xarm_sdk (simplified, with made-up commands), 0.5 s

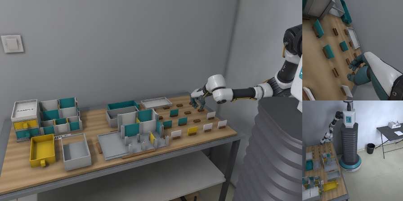R 283 -460 111, -22 -26 -94, 75 -66 1, 16, tips 15 31 125, 23 62 125, 6 62 126, -10 40 66, -21 39 59. Base. Camera 535 656 692, 1 -90 -44, -100 -3 3
arm.set_servo_cartesian([283.0, -460.4, 111.3, 179.6, 20.2, 48.3])
arm.set_gripper_position(138)
arm.move_thumb(15.2, 31.5, 124.7)
arm.move_index(23.4, 62.1, 125.4)
arm.move_middle(5.9, 62.1, 125.5)
arm.move_ring(-9.8, 40.4, 65.6)
arm.move_little(-21.4, 39.0, 59.4)
base.move(0.0, 0.0, 0.0)

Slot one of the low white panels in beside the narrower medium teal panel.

arm.set_servo_cartesian([208.6, -490.5, 86.6, 179.8, 22.1, 28.2])
arm.set_gripper_position(137)
arm.move_thumb(15.4, 31.6, 124.7)
arm.move_index(23.5, 62.7, 125.4)
arm.move_middle(6.4, 62.5, 125.5)
arm.move_ring(-9.8, 40.4, 64.9)
arm.move_little(-21.0, 39.0, 59.2)
base.move(0.2, 0.1, 0.0)
